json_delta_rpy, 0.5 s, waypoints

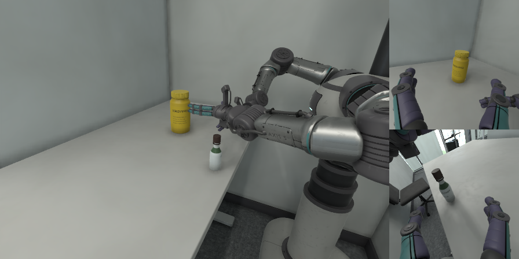R 349 132 91, 30 87 -39, 89 -40 -22, 83, tips 0 -48 96, 8 48 97, -8 47 96. L 401 213 184, 83 -55 -3, -55 -83 0, 83, tips 0 57 92, 8 -56 93, -8 -56 93. Camera 206 709 336, 39 -83 -39, -90 -43 2

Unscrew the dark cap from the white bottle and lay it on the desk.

{"right": {"position": {"x": -12.8, "y": 44.5, "z": -29.7}, "rotation": {"roll": 9.8, "pitch": -17.7, "yaw": 2.6}, "thumb": {"thumb_x": 0.0, "thumb_y": 0.5, "thumb_z": 0.0}, "index": {"index_x": 0.0, "index_y": -0.1, "index_z": 0.0}, "middle": {"middle_x": 0.0, "middle_y": -0.1, "middle_z": 0.1}}, "left": {"position": {"x": -2.3, "y": 4.4, "z": 0.3}, "rotation": {"roll": 0.1, "pitch": -0.1, "yaw": -0.1}, "thumb": {"thumb_x": 0.0, "thumb_y": -0.1, "thumb_z": 0.0}, "index": {"index_x": 0.0, "index_y": -0.3, "index_z": -0.1}, "middle": {"middle_x": 0.0, "middle_y": -0.3, "middle_z": -0.1}}}
